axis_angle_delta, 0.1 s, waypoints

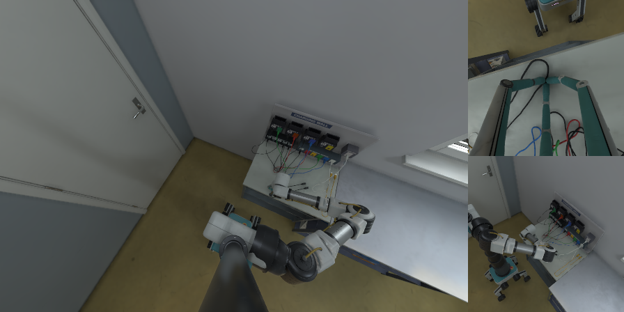R 393 -143 772, 5 -5 -100, 73 68 0, 3, tips 0 -8 200, 7 4 199, -7 5 200. Base. Camera 35 17 1938, 38 18 -91, 41 -91 0

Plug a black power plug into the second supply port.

position: -0.1 0.1 -0.4; rotation: 0.99 0.07 0.13 0.2; gripper: 0.9; thumb: 0.0 0.0 -0.1; index: 0.7 0.4 0.3; middle: 0.0 0.0 0.0
base: 0.0 0.0 0.0
